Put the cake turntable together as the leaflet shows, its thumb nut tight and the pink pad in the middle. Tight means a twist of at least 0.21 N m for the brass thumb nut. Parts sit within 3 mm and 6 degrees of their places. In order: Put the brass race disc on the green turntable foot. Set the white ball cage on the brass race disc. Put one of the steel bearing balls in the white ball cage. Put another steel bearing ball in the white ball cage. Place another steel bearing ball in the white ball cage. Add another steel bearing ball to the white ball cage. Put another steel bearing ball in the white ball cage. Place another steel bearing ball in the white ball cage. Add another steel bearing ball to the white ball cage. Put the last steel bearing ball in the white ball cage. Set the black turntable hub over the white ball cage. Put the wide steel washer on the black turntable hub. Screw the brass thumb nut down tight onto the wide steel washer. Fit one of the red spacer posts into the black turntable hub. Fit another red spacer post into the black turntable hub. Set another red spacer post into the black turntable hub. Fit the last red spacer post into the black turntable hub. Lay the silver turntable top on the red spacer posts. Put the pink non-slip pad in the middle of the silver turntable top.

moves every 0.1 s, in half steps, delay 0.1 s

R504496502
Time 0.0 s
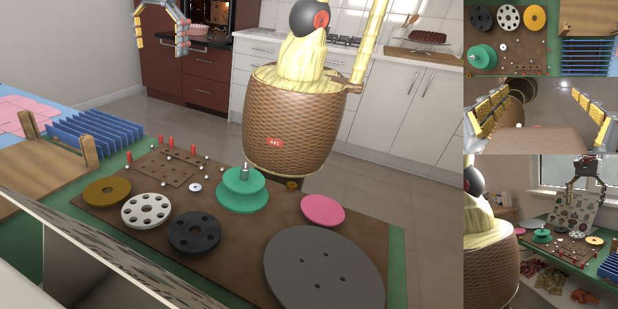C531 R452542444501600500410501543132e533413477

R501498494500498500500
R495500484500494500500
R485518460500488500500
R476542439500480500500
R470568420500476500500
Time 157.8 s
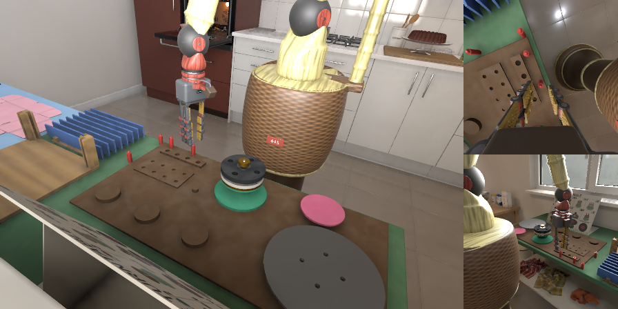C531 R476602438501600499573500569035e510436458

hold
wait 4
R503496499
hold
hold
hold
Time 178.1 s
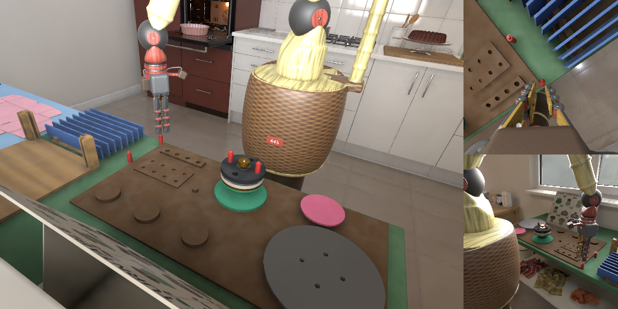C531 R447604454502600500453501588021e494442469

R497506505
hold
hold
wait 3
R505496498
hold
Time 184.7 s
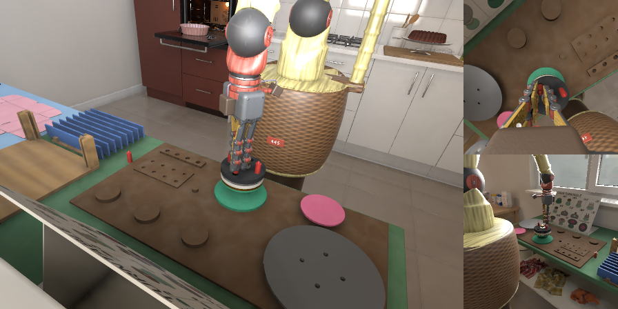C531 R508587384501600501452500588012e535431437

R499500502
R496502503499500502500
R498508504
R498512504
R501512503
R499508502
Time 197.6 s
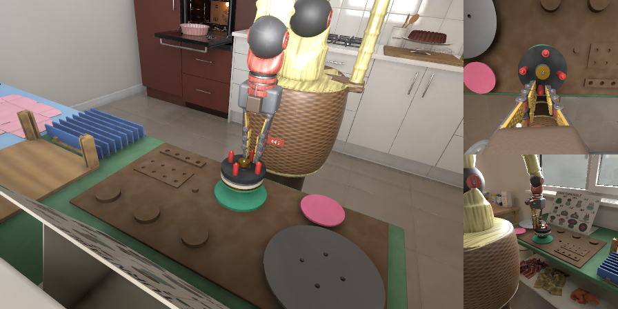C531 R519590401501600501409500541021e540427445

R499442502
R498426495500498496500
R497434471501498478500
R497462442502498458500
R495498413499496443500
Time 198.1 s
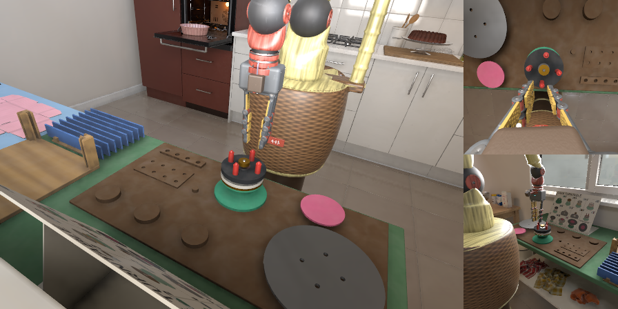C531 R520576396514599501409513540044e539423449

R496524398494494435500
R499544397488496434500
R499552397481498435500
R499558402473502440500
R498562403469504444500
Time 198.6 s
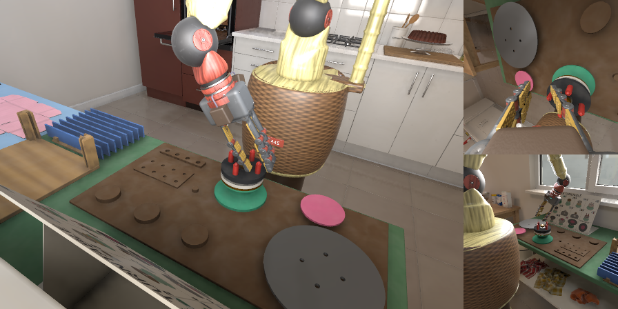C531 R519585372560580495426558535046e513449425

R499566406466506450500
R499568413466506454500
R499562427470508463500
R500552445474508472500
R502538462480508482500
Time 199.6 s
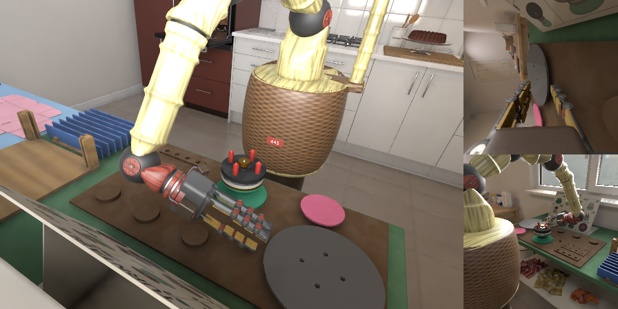C531 R518608345588538470464593512046e496494411

hold
hold
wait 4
R512504499499500497500
R520510497
R523510494501500498500
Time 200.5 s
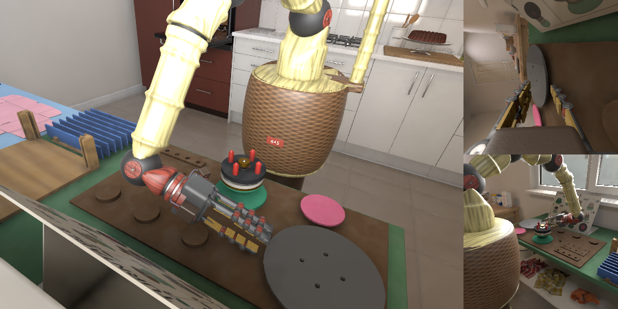C531 R521610344588537470465593512046e496496411

R522502494
R521498495
R517496498499500497500
R510492499496500491500
R507490499493500483500
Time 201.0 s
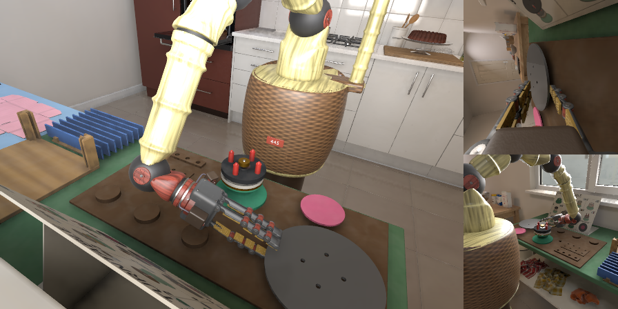C531 R524610343589535470467594511046e498497409

R507490499492500477500
R507490499490500476500
R510490499491502479500
R513492498495502484500
R518494496496500491500
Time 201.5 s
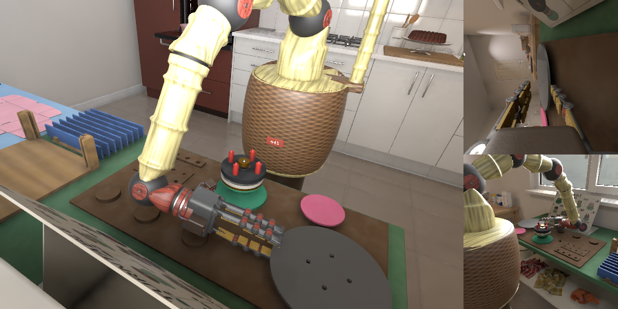C531 R526609342593517468484599506046e496507408

R522494494497500496500
R524496493
R524496493
R523498494
R521496495
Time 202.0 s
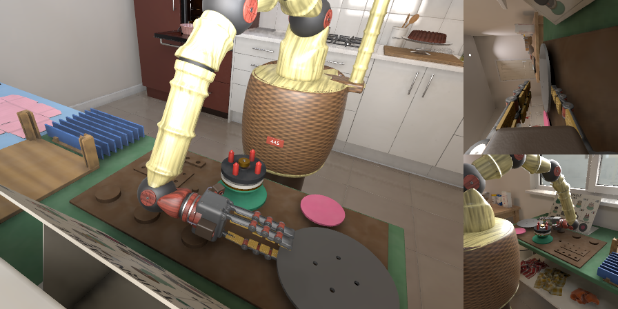C531 R531608340593515468486599505046e499507406

R518496496
R516496495
hold
R504496500
hold
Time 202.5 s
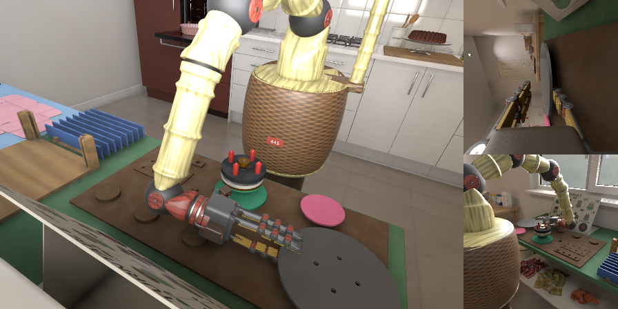C531 R534609339593515468486599505046e501507405

hold
R501496503500500500460
R501496503500500500460
R501496503500500500460
hold
R502496501500500500460
R502496501500500500461
hold
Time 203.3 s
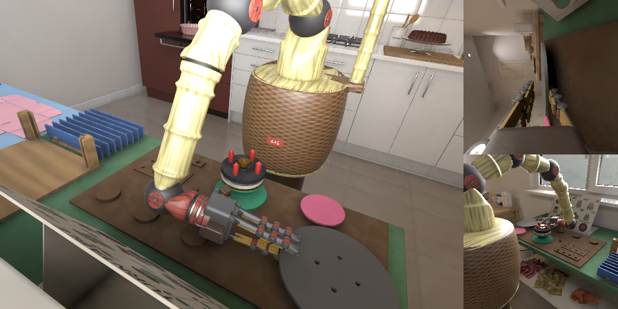C531 R534609339593515468486599505022e501507405

hold
hold
hold
hold
hold
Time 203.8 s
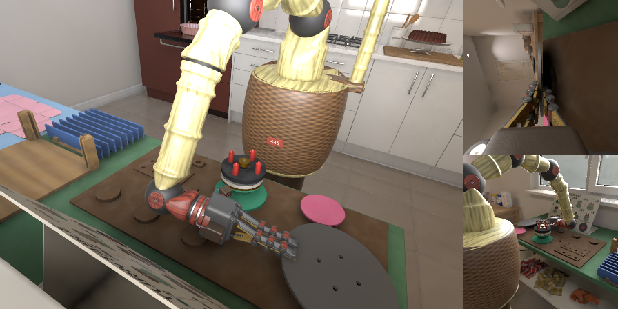C531 R535609339593516468485599506006e501506405

R496490503499500502500
R490482506502500508500
R481472510503500515500
R470464513506500519500
R467456514506498522500
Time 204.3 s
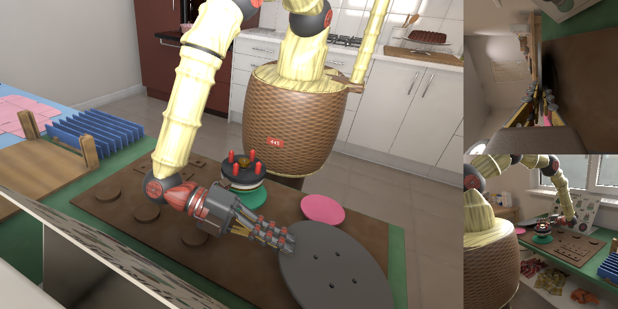C531 R530604341591527468474596509006e501497407

R468448512508498523500
R485440508510500528500
R502432501511500533500
R524424493513498539500
R542422486514498542500
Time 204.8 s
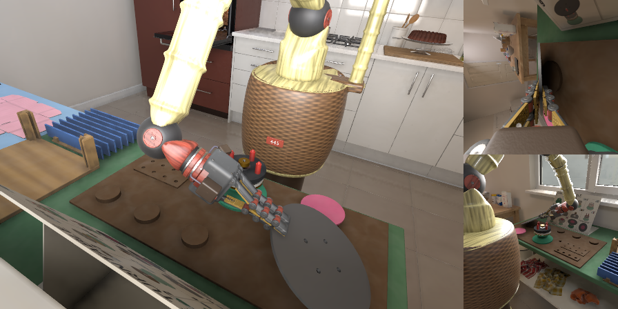C531 R530589341579555473448583518006e509469413

R555422482516498543500e596392520
R561426480517498544500
R565432481517500544500
R564438478514500542500
R562450479513498539500
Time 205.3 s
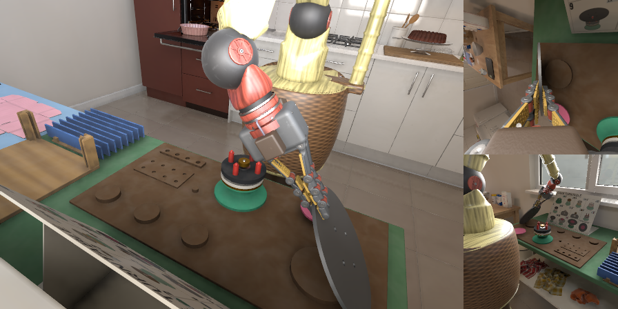C531 R546573335551584483420554528006e535443419

R553460481511498531500
R542470486508500523500
R527480492504500514500
R513486498501500507500
hold
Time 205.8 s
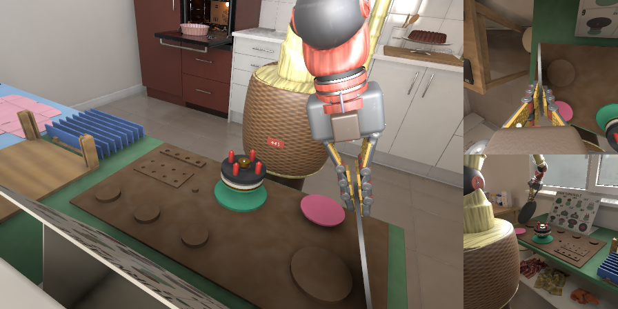C531 R554569332537592489413538530006e546437420

R499492502
hold
hold
R501496503500500500510
R500496504500500500509
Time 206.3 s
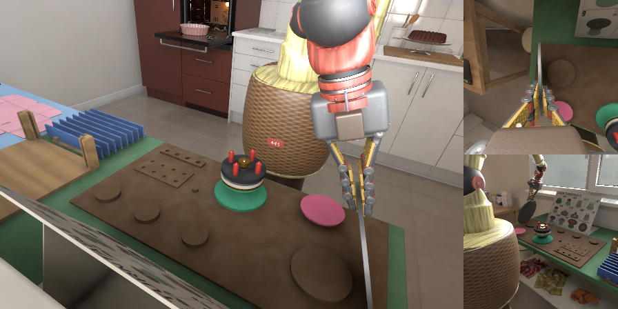C531 R554568332536593489412538530006e547437420

hold
hold
hold
hold
R502500501499500497500
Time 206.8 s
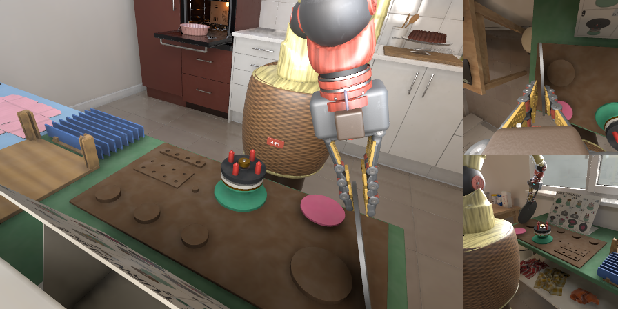C531 R554568332536593489413538530015e547437420

R507500499497500494500
R510506499496500491500
R512512499
R509516500
R507512499501500503500
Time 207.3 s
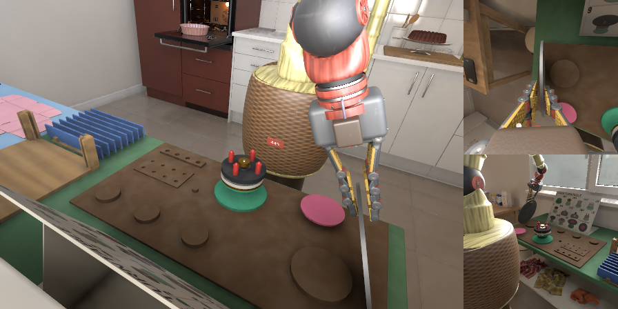C531 R556571331540591487414542530015e546439419

R504506500502500505500
hold
R501496503
hold
hold
hold
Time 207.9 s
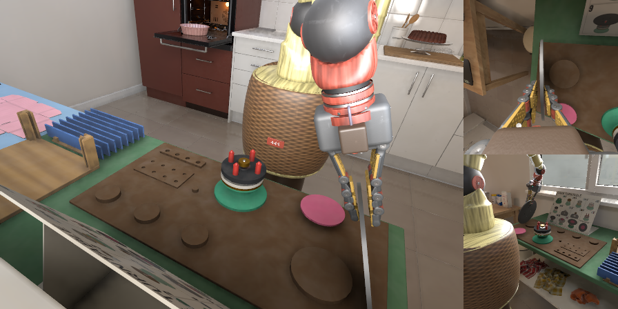C531 R557572331538592488413540530015e547439418

hold
R498494504
R497494505
hold
hold
hold
R499496502500500500485
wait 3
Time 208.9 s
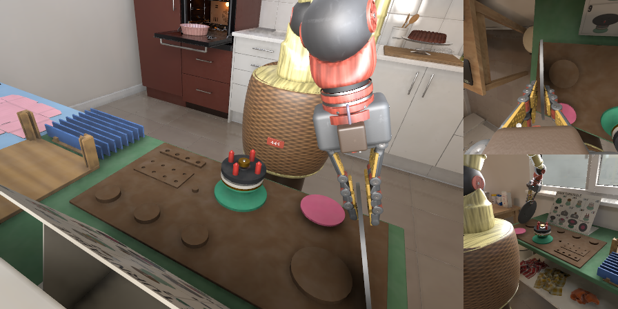C531 R557572331538592488413540530014e547439418

hold
hold
R499492502
hold
hold
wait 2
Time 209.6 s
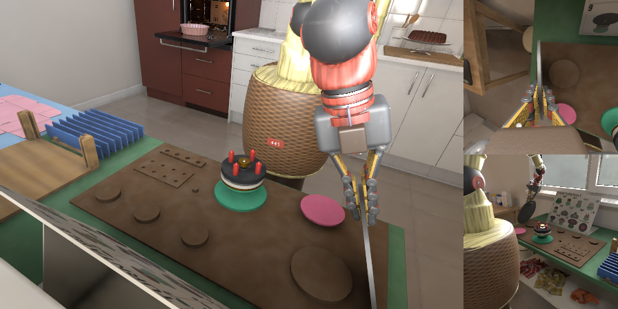C531 R557573331537592488413539530006e547439418

hold
R498490504
hold
R499490502
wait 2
R491486513497500494500
R479480527494502490500
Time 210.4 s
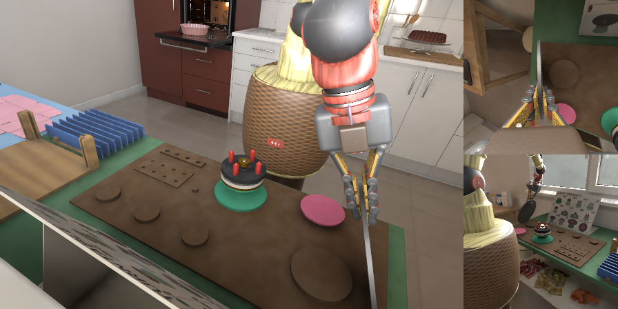C531 R557572331537592488413539530006e547438419

R456480551489502478500
R440484572487504470500
R428494586483504464500
R423500588483504464500
R424508591484504462500
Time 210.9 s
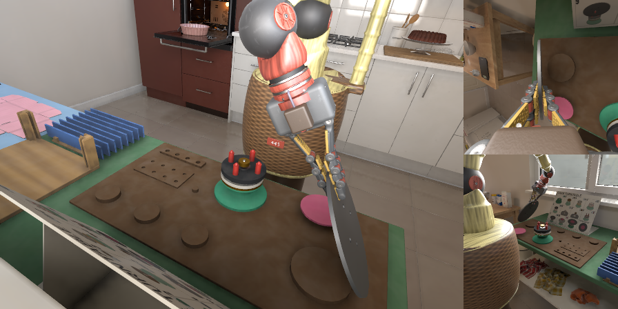C531 R542570349559577475428564526006e532438429

R426510590484504462500
R426512590484504462500
R425512592484504462500
R425514592483502459500
R425516592483502459500
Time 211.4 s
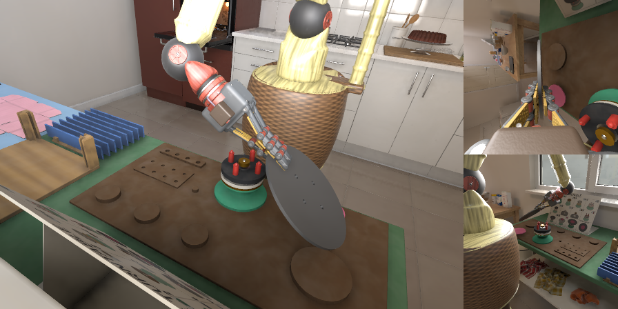C531 R523574371580548464455588517006e507451436

R426518590483502459500
R428520591485502460500
R431524590485502460500
R434524585484502462500
R446524571488502468500
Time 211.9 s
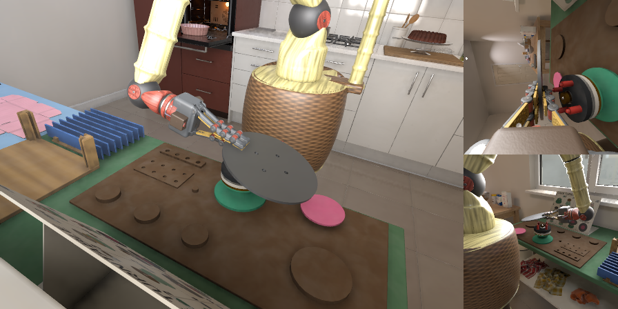C531 R505579391589517458484599506006e482475446

R459520555491500475500
R476516537493500483500
R487514525494500485500
R495510513
R498506508
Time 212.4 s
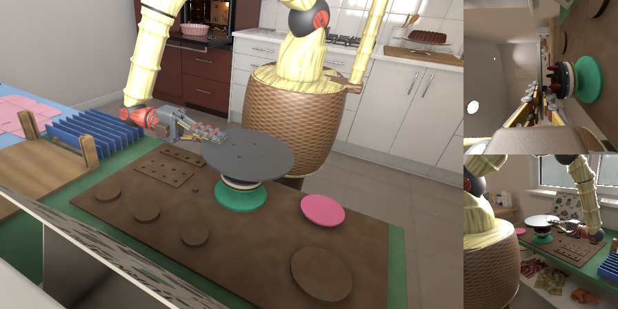C531 R495585402590499456500600499006e473489451

R501500503
R504496502498500495500
hold
hold
R502494501497498496500
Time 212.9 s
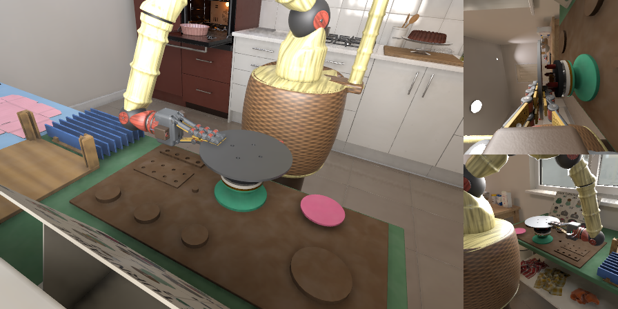C531 R495586403590498456502600500006e473490451

R502494501496498495500
R504496502497502494500
R504498505497508494500
R505498507497508494500
R503498506
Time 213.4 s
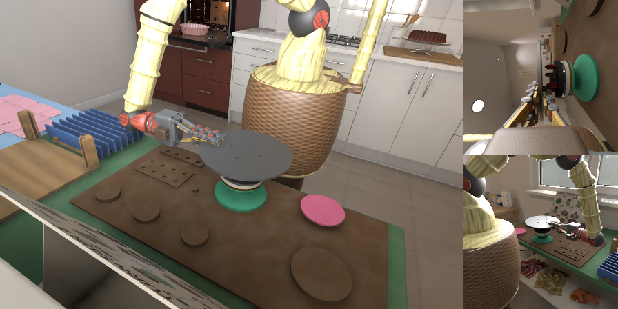C531 R495586403589496454503600499006e472491452

R504498502
R503498499
hold
hold
hold
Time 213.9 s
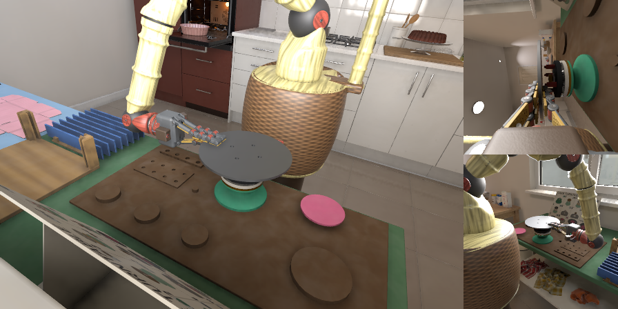C531 R495587403588496453504600498006e472492452

hold
hold
R504496500
R507498499
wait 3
R502496501497502496500
R501498503
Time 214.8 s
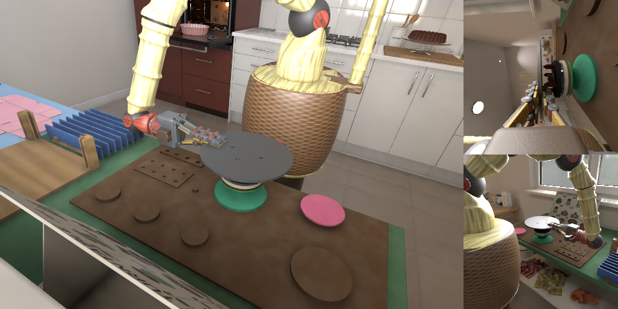C531 R496587403588496453504600498006e472493452

R503500504497502496500
R504500502
R504504500
R503504499
R500504500
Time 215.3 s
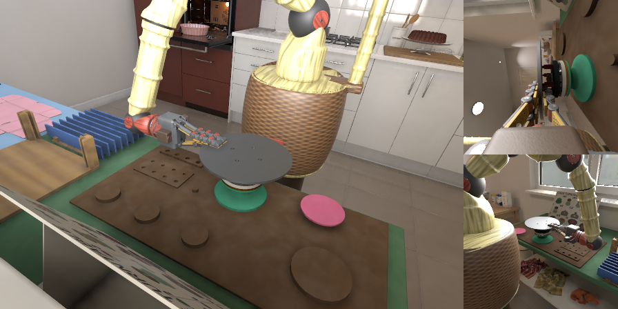C531 R496589403588496452504600498006e472494452

R500500500
R503498499
hold
hold
R504496502498500499500
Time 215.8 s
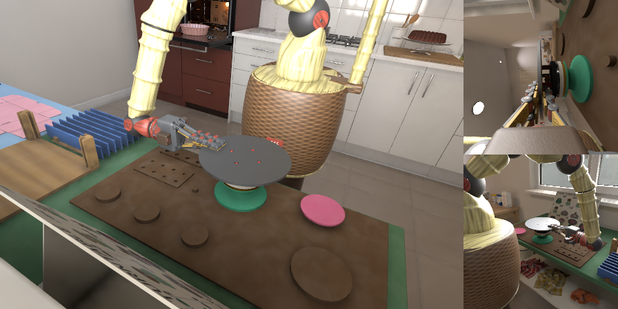C531 R495590403588495452504600498006e471495452

R504498502501500503524
hold
hold
hold
hold
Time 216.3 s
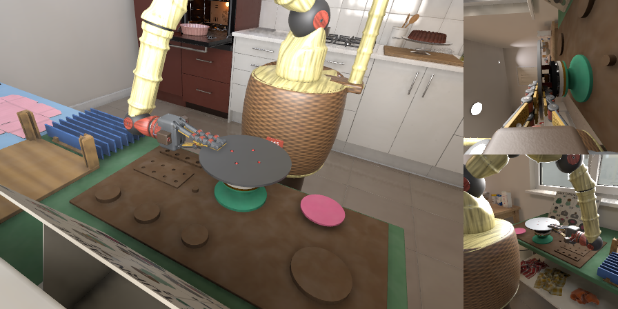C531 R495590403588497452503600498010e472495452

hold
hold
hold
hold
hold
R495498504499500502540
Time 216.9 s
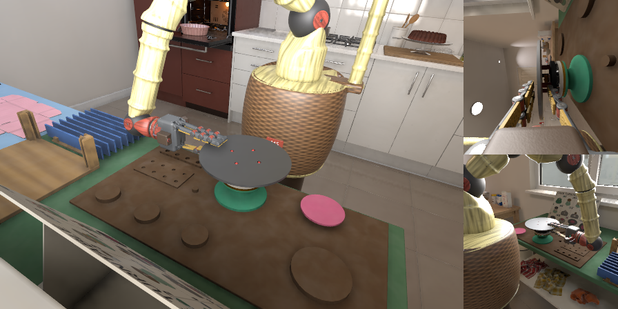C531 R495590403588496452503600498030e471495452

R486498509502500505540
R476496514507500513540
R472494519513500523540
R469494520519500536540
R472492519527500547540
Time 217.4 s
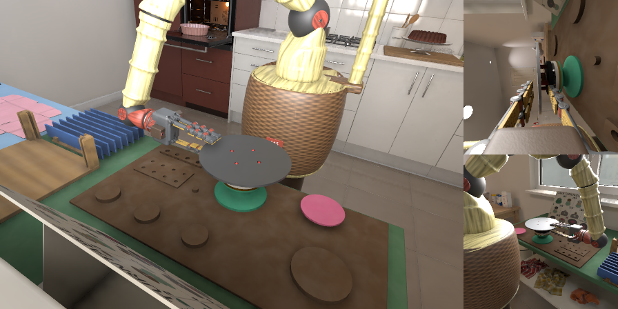C531 R489590407587513453488599506042e472486456

R470486518531500556540
R470480518531498556540
R479470514520498538540
R495460504509498516540
R519440494507498508540
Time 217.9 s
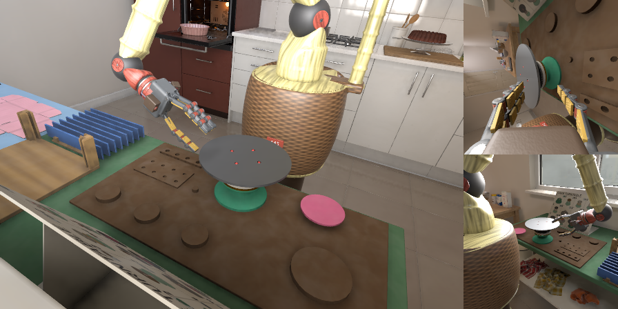C531 R484585410575552459455586525086e484460459

R541420483511496513540
R577422471522494523537
R608440460530494532500
R623464453533492536500
R624482451532494538500
